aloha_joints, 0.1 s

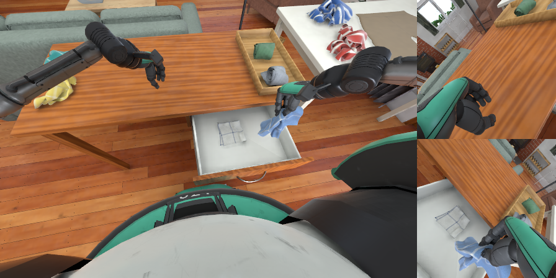R joints 30 108 -43 139 71 -42 36, 349 -309 888, -18 -4 -98, 96 23 -18, 0, tips 11 39 124, 22 49 125, 4 53 126, -12 48 122, -28 49 109. L joints 71 43 -72 101 52 -62 35, 563 93 883, 0 0 -100, -91 41 0, 24, tips 15 -27 124, 21 -67 125, 4 -66 125, -13 -67 121, -28 -68 109. Torso joints 244. Base. Head -10 58. Camera 118 -12 1274, 41 -9 -91, -17 -98 2
[1.237, 0.748, -1.248, 1.757, 0.900, -1.075, 0.602, 0.25, 0.015, -0.027, 0.124, 0.021, -0.067, 0.125, 0.004, -0.066, 0.125, -0.013, -0.067, 0.121, -0.028, -0.068, 0.109, 0.528, 1.885, -0.746, 2.421, 1.233, -0.741, 0.622, 0.00, 0.011, 0.039, 0.124, 0.022, 0.049, 0.125, 0.004, 0.053, 0.126, -0.012, 0.048, 0.122, -0.028, 0.049, 0.109, 0.244, 0.000, 0.000, 0.000, -0.176, 1.013]

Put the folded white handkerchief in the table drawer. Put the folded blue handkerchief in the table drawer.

[1.237, 0.748, -1.248, 1.757, 0.899, -1.076, 0.603, 0.25, 0.015, -0.027, 0.124, 0.021, -0.066, 0.125, 0.004, -0.067, 0.125, -0.012, -0.067, 0.122, -0.029, -0.068, 0.110, 0.505, 1.906, -0.830, 2.454, 1.090, -0.718, 0.794, 0.00, 0.017, 0.060, 0.116, 0.020, 0.038, 0.121, 0.005, 0.045, 0.122, -0.012, 0.047, 0.122, -0.028, 0.048, 0.109, 0.244, 0.000, 0.000, 0.000, -0.176, 1.012]
